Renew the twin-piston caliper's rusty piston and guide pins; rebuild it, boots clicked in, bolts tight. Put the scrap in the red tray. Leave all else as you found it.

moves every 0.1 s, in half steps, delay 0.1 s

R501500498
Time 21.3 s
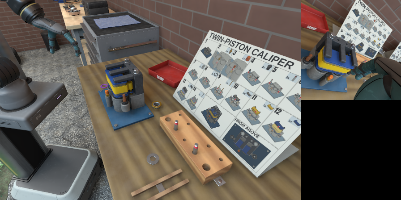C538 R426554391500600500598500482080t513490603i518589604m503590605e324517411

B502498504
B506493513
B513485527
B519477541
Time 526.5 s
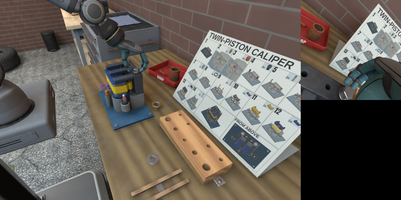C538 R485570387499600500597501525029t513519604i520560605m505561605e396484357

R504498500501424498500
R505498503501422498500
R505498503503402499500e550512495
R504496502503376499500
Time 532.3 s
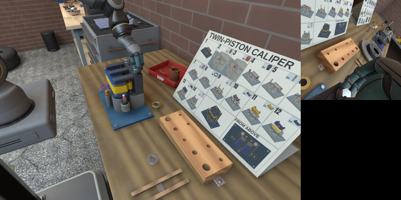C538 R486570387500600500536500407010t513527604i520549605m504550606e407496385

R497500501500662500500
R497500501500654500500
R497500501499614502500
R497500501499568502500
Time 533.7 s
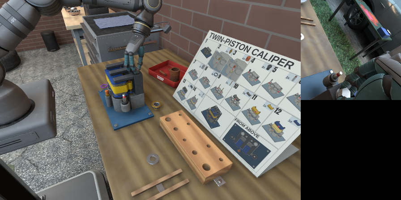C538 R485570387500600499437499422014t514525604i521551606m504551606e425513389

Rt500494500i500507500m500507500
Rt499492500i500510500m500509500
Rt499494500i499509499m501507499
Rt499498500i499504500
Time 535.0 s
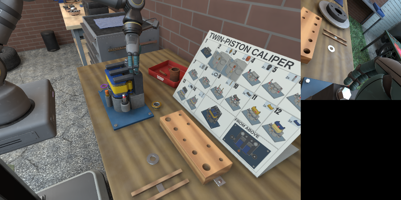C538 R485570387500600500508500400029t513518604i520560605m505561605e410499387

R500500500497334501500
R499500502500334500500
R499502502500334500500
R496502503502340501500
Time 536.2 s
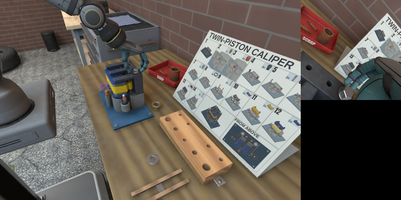C538 R485571387499600499592501540029t513518604i520560605m505561605e397484356

R504496502501418498500
R504498502501394498500
R504498502503370499500
R504498500503350499500
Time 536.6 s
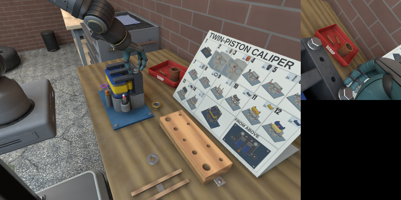C538 R485570387499600498561502579029t513518604i520560605m505561605e404486355

R504498500503340499500
R501500498503336499500
R499500497503334499500
R499500497502334501500
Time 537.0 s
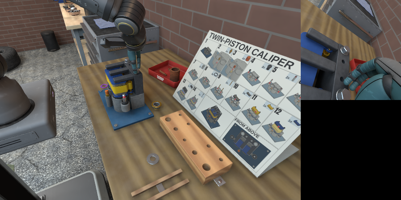C538 R485570387501600499482501598029t513518604i520560605m505561605e421494355

R499500497501336503500
R499500497499336502500
R499500497499348502500
R501498498499390502500
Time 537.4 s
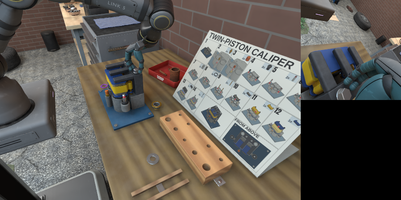C538 R485570387501600500414501551029t513518604i520560605m505561605e435507359

hold
R501498498500474500500
hold
hold
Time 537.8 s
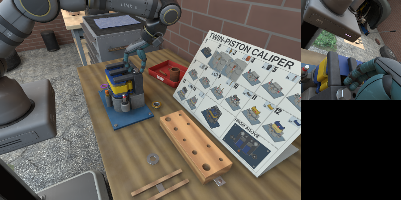C538 R485570387500600500403500526029t513518604i520560605m505561605e437511362

R500498500500500500500
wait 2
R500500500t500503500i500497500m500497500
Rt500505500i500495500m500496500
Ri500495500m500496500
Rt500504500i500495500m500496500
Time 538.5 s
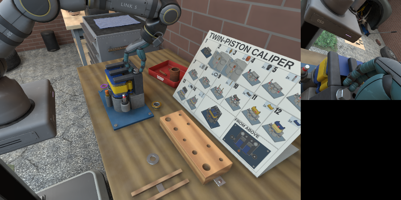C538 R485570387500600500403500525022t513522604i520556605m505557605e437511362

Rt500504500i500495500m500496500
Rt500504500i500495500m500496500
Rt500502500i500494500m500495500
Rt500499500i500494500m500495500
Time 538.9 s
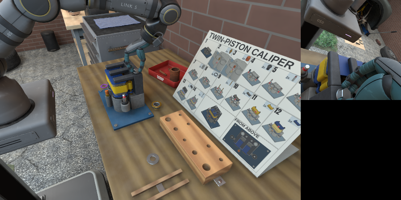C538 R485570387500600500403500526015t513525605i520551606m505553605e437511362

Ri500499500m500495500
Rm500495500
Rt500506498i499496498m500499499
Rt501513496i499492497m500496497
Rt502519494i498489496m500493495
Rt501512497i499492498m500494497
R501498498500510500500
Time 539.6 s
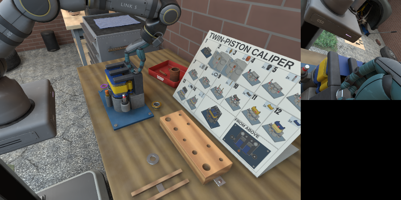C538 R485570387500600500403500526011t513526604i520548605m506551605e437511362

R501498498500552500500
R501500498500598500500m499493497
R500500500500636500500
R500500500500654500500t502513496i498493497m499492496e423416466
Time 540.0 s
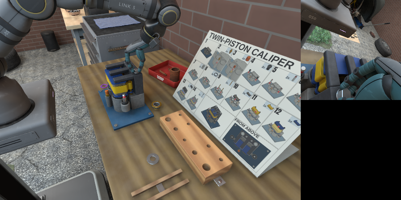C538 R485570387500600500414500550011t512526604i521548606m505551605e434506358

R500500500502662501500t502515495i497492497m500491496
R501500498502664501500t503517495
R501498498502666501500
R501500498500666500500
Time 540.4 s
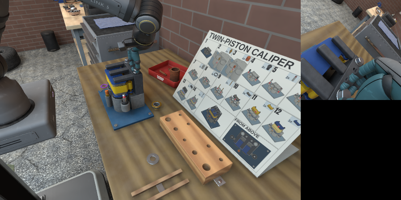C538 R485570387500600500479500598010t512526604i520547605m505551605e419493355

R501500498500666500500i498492497m499492496
R499500497500658500500
R499500497500636500500
R499500497501610498500
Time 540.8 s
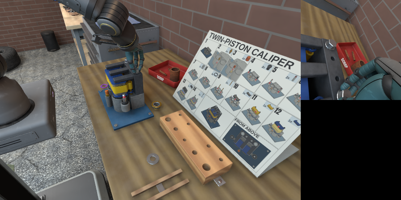C538 R485570387499600499560501580010t512527604i520548606m504552606e403485355

R499502497501590498500i498489496m500489495
R499502497501580498500
R499502497500574500500
R498502499500572500500
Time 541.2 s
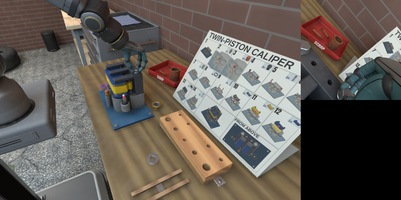C538 R485570387500600500591500541009t513528604i520549606m504552606e397484356

R500502500500572500500e491500525
R500502500498572499500
R498502499497582501500
R499502497497608501500
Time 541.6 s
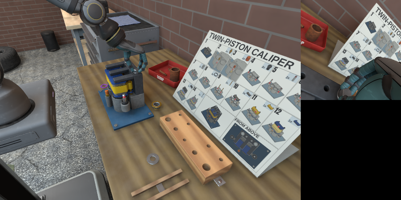C538 R485570387500600502600500505009t513529604i520549606m504552606e396484359

R499500497496634500500
R499500497496652500500
R499500497496660500500
R499500497496664500500
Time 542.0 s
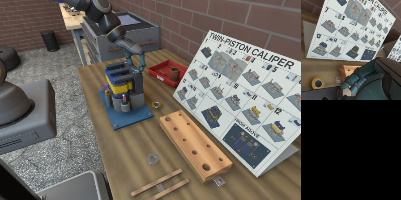C538 R486570387500600502581501442009t513528604i520548606m504552606e401488372

R498500499497664501500
R497500501497664501500
R496500500499662502500
R497500501499662502500
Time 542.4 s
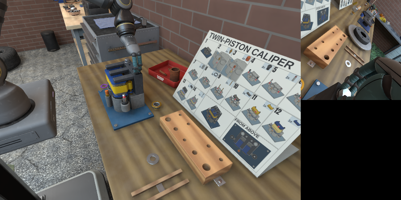C538 R486570387501600501509501400009t514527604i520548606m504551606e413500386

R497500501499644502500t500516494
R497500501499600502500
hold
hold
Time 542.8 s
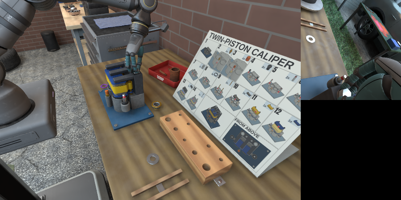C538 R486570387500600500442500419009t513527604i520547606m504551606e425511388

R496500503502506501500
hold
hold
hold
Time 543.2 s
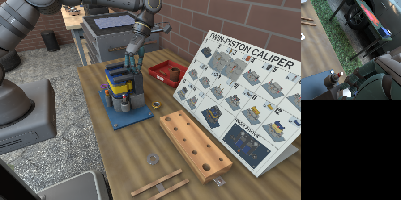C538 R486570387500600500437500422009t513527604i520547606m504551606e426512387

Rt500510497i499493498m500494497
Rt500502500i500499500m500499500
Rt500499500i500501500m500501500
Rt500499500i499502500m500502500
Rt500498500i499502500m500503500
Rt500498500i499502500m500503500
